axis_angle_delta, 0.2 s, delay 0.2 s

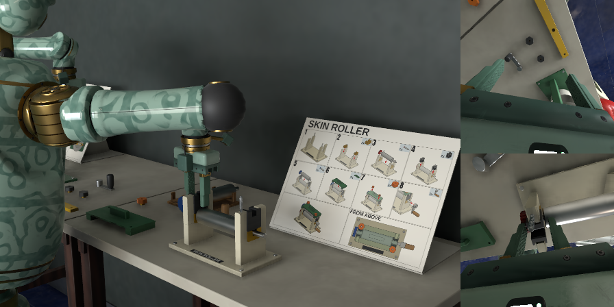R 408 -260 112, 0 0 -100, 0 -100 0, 39. L 400 298 233, 0 -1 -100, -71 70 -1, 110. Base. Camera -495 -1299 547, 68 70 -23, 71 -70 -1

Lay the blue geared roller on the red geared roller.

right position: 0.0 0.0 2.7
left position: 0.0 0.0 0.0
base: 0.0 0.0 0.0
